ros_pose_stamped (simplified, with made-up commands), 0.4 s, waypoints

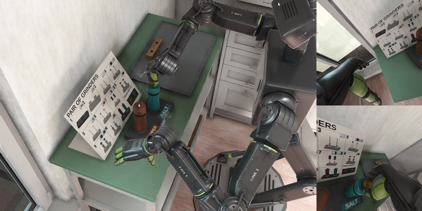R 512 -24 998, 1 -1 -100, 57 -82 2, 19, tips 15 30 124, 23 64 125, 6 64 125, -10 43 56, -22 42 51. L 475 369 1025, 0 0 -100, -100 0 0, 96, tips 15 12 123, 21 -106 124, 4 -106 125, -13 -107 122, -28 -104 102. Base. Camera 260 935 2085, 15 -60 -78, -97 -23 0
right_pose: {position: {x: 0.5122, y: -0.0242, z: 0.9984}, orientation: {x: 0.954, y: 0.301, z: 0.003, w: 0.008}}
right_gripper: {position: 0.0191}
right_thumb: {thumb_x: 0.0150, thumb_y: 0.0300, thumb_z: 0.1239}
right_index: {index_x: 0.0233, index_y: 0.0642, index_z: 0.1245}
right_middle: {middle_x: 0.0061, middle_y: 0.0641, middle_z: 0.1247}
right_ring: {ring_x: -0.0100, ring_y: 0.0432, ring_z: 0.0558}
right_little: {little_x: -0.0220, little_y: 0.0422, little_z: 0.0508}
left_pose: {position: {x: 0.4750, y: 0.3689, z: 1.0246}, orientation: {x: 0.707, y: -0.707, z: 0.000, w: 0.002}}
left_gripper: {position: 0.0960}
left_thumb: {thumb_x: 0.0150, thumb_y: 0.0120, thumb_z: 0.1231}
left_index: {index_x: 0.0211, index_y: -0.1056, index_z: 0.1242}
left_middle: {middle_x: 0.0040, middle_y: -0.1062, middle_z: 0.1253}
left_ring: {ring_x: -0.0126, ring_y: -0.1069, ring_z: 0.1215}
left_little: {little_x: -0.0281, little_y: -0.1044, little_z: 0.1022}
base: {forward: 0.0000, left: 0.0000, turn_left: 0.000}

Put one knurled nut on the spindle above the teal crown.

right_pose: {position: {x: 0.5125, y: -0.0242, z: 0.9973}, orientation: {x: 0.939, y: 0.344, z: 0.003, w: 0.008}}
right_gripper: {position: 0.0190}
right_thumb: {thumb_x: 0.0146, thumb_y: 0.0289, thumb_z: 0.1239}
right_index: {index_x: 0.0234, index_y: 0.0648, index_z: 0.1246}
right_middle: {middle_x: 0.0061, middle_y: 0.0647, middle_z: 0.1248}
right_ring: {ring_x: -0.0103, ring_y: 0.0426, ring_z: 0.0560}
right_little: {little_x: -0.0215, little_y: 0.0417, little_z: 0.0511}
left_pose: {position: {x: 0.4751, y: 0.3693, z: 1.0244}, orientation: {x: 0.707, y: -0.707, z: 0.000, w: 0.001}}
base: {forward: 0.0002, left: 0.0008, turn_left: 0.000}
